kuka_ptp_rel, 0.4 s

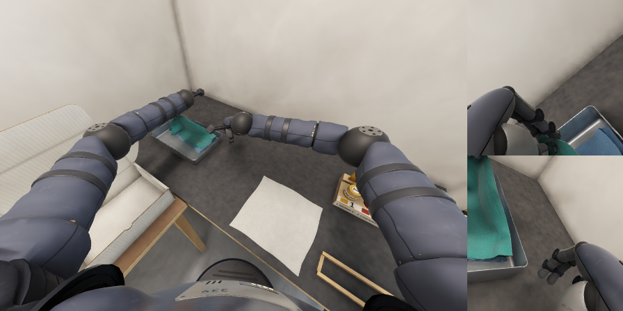R joints 81 10 -97 78 -140 54 -112, 649 72 949, 16 6 -98, 93 31 17, 46, tips 15 16 125, 24 78 125, 6 77 126, -10 40 66, -22 39 59. L joints 77 24 -84 46 26 -75 89, 766 363 960, 17 25 -95, -55 -78 -30, 0, tips 14 -38 124, 25 -48 125, 6 -50 125, -10 -43 56, -22 -42 51. Torso joints 730. Base. Head 5 50. Camera 127 7 1437, 64 6 -77, 9 -100 0

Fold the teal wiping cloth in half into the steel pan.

R: PTP_REL {A1 0.49, A2 0.79, A3 0.13, A4 1.19, A5 1.20, A6 1.56, A7 0.20}
R: GRIP(46.5)
L: PTP_REL {A1 0.00, A2 0.48, A3 0.06, A4 0.75, A5 -0.02, A6 0.09, A7 -0.06}
